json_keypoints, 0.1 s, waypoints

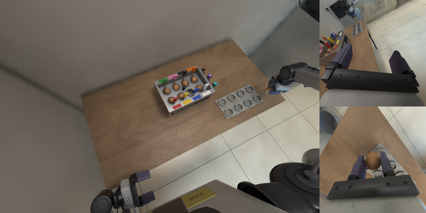R 298 -774 110, -12 -22 -97, -86 50 -1, 38. L 112 64 194, -8 -98 -18, -82 16 -54, 94. Base. Camera 211 -20 784, 32 -12 -94, -36 -93 0
{"right": {"points": [312.4, -748.2, 226.5, 323.4, -788.6, 110.4, 273.2, -759.5, 110.0]}, "left": {"points": [120.8, 182.2, 215.4, 64.6, 73.7, 163.2, 158.5, 55.2, 225.2]}, "base": [0.0, 0.0, 0.000]}

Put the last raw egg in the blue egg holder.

{"right": {"points": [361.2, -643.6, 272.1, 360.0, -683.5, 155.8, 321.7, -645.5, 155.7]}, "left": {"points": [121.2, 182.2, 216.1, 64.8, 73.9, 163.9, 158.6, 55.1, 225.9]}, "base": [0.4, 0.0, -0.001]}
